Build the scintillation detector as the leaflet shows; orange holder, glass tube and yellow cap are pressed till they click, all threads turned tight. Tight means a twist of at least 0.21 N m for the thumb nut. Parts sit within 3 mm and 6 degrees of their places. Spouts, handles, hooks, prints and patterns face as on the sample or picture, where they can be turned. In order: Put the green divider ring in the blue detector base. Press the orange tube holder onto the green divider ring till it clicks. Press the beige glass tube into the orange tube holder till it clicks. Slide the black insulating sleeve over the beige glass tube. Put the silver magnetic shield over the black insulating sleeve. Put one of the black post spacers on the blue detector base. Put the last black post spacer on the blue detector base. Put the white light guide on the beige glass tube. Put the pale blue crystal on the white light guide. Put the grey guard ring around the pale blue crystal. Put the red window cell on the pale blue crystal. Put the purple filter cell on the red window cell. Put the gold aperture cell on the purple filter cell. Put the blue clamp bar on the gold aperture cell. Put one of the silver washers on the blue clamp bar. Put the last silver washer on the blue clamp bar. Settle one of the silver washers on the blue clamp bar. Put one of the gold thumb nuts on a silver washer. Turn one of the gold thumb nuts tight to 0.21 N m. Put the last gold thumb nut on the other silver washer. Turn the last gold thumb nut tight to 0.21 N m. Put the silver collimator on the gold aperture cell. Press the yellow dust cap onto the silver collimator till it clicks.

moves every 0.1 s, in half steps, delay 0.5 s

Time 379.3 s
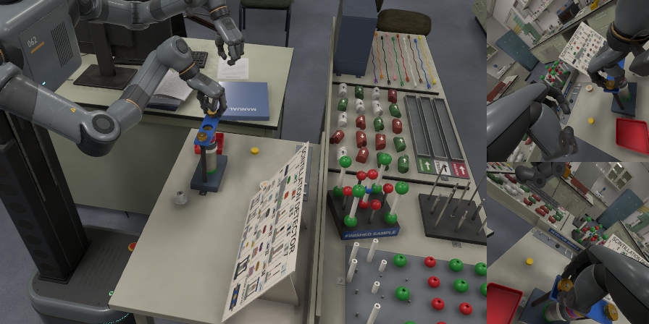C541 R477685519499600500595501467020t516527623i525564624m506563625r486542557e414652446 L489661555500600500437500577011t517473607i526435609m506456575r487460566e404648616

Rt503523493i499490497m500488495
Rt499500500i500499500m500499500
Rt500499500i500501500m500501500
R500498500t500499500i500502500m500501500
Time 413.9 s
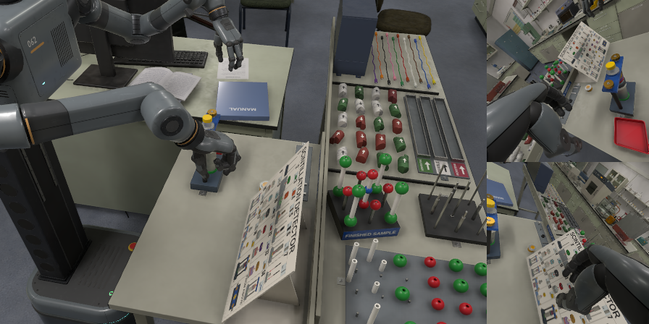C541 R485660421500600500587500549031t517523624i526570625m506570624r487540566e379605384 L488661555500600500437500577051t516487623i527420624m506420624r487460567e405657609

hold
hold
hold
hold
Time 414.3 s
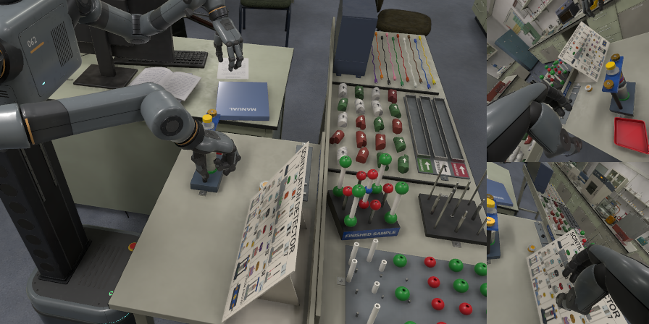C541 R485660421500600500587500549031t517523624i526570625m506570624r487540566e379605384 L488661555500600500437500577051t516487623i527420624m506420624r487460567e405657609

done
